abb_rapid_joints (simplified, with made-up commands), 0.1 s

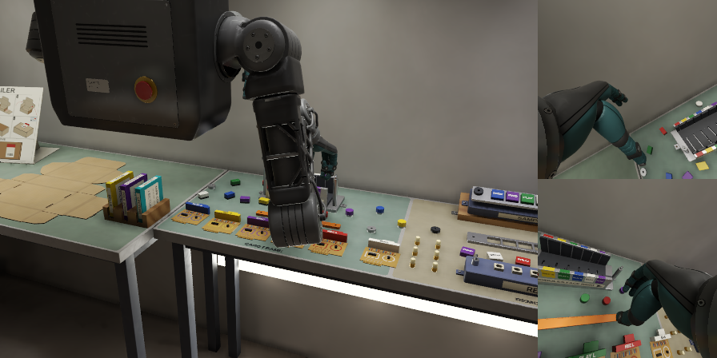R joints -15 15 -10 133 -15 -88 43, 400 -260 145, 0 0 -100, 87 -50 0, 40, tips 15 19 125, 24 73 126, 6 73 125, -10 41 66. L joints 63 17 -62 101 32 -98 63, 560 -1 333, 0 0 -100, -100 0 0, 96, tips 15 12 123, 23 -106 124, 6 -106 125, -10 -41 66. Torso joints 440. Base. Camera -816 -567 650, 87 32 -38, 35 -94 0
T_ROB_R: MoveAbsJ [-15.4,14.6,-10.2,133.0,-14.6,-88.1,43.5], v10, fine, tool0;
T_ROB_R: g_MoveTo 39.7;
T_ROB_R: Set_thumb [15.1,18.6,124.5];
T_ROB_R: Set_index [23.7,73.1,125.5];
T_ROB_R: Set_middle [6.0,73.4,125.4];
T_ROB_R: Set_ring [-10.1,40.5,66.3];
T_ROB_L: MoveAbsJ [63.3,17.4,-61.5,101.1,31.5,-98.2,62.8], v10, fine, tool0;
T_ROB_L: g_MoveTo 96.0;
T_ROB_L: Set_thumb [15.1,12.3,123.0];
T_ROB_L: Set_index [23.2,-105.6,124.3];
T_ROB_L: Set_middle [5.9,-106.2,125.3];
T_ROB_L: Set_ring [-10.0,-40.5,66.3];
Set_torso [440.3];
Set_base [0.0,0.0,0.0];

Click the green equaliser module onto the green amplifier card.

T_ROB_R: MoveAbsJ [-10.9,11.1,-17.2,125.5,-26.5,-94.3,59.3], v300, fine, tool0;
T_ROB_R: g_MoveTo 29.7;
T_ROB_R: Set_thumb [15.0,26.6,123.5];
T_ROB_R: Set_index [23.7,68.1,124.5];
T_ROB_R: Set_middle [6.0,68.4,124.4];
T_ROB_R: Set_ring [-10.1,40.5,64.3];
T_ROB_L: MoveAbsJ [63.3,17.4,-61.5,101.1,31.5,-98.1,62.8], v10, fine, tool0;
T_ROB_L: Set_thumb [15.1,12.0,123.1];
T_ROB_L: Set_index [23.1,-105.7,124.2];
T_ROB_L: Set_middle [6.0,-106.2,125.3];
T_ROB_L: Set_ring [-9.7,-40.0,66.9];
Set_base [0.0,-0.1,0.0];
